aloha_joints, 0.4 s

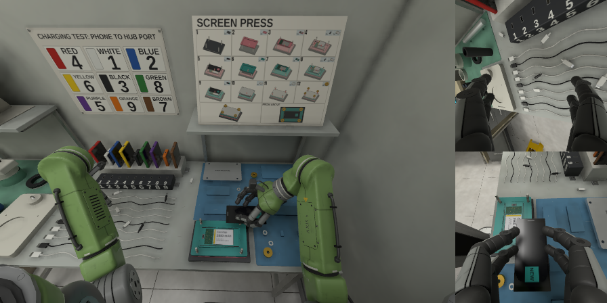R joints 0 -43 96 72 112 -157 91, 392 -36 122, 0 63 -78, 100 1 1, 35, tips 18 -26 147, 18 26 147, -18 31 148, -18 -31 148. L joints 33 -26 87 70 113 133 161, 417 505 131, 19 47 -86, -26 -82 -51, 126, tips 18 74 147, 18 -74 146, -18 -74 146, -18 74 147. Torso joints 584. Base. Camera 115 4 637, 74 3 -67, 4 -100 0
[0.580, -0.447, 1.522, 1.228, 1.979, 2.324, 2.810, 1.00, 0.018, 0.074, 0.147, 0.018, -0.074, 0.146, -0.018, -0.074, 0.146, -0.018, 0.074, 0.147, -0.007, -0.755, 1.668, 1.265, 1.962, -2.737, 1.586, 0.28, 0.018, -0.026, 0.147, 0.018, 0.026, 0.147, -0.018, 0.031, 0.148, -0.018, -0.031, 0.148, 0.584, 0.000, 0.000, 0.000]

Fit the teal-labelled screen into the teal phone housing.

[0.579, -0.446, 1.521, 1.228, 1.980, 2.323, 2.811, 1.00, 0.018, 0.074, 0.147, 0.018, -0.074, 0.146, -0.018, -0.074, 0.147, -0.018, 0.074, 0.147, -0.257, -0.802, 1.416, 1.596, 1.674, -2.428, 1.534, 0.28, 0.018, -0.026, 0.147, 0.018, 0.026, 0.147, -0.018, 0.007, 0.140, -0.018, -0.007, 0.140, 0.584, 0.000, 0.000, 0.000]
